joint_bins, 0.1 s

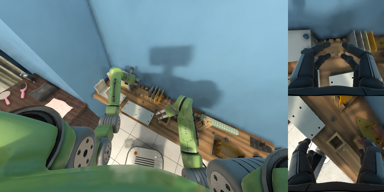R joints -11 -52 79 81 146 116 -146, 410 -109 991, 22 13 -97, 50 -87 0, 126, tips 18 -74 147, 18 74 147, -18 74 147, -18 -74 147. L joints 8 3 38 71 58 -101 91, 646 168 1023, 50 -38 -78, -47 -87 12, 28, tips 18 22 146, 18 -22 147, -18 -22 147, -18 22 146. Torso joints 818. Base. Camera 101 12 1652, 54 9 -84, 17 -99 0

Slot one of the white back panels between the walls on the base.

127 127 128 129 128 128 128 255 128 128 128 128 128 128 128 128 128 128 128 128 128 127 128 129 128 128 128 58 128 128 128 128 128 128 128 128 128 128 128 128 128 129 129 127
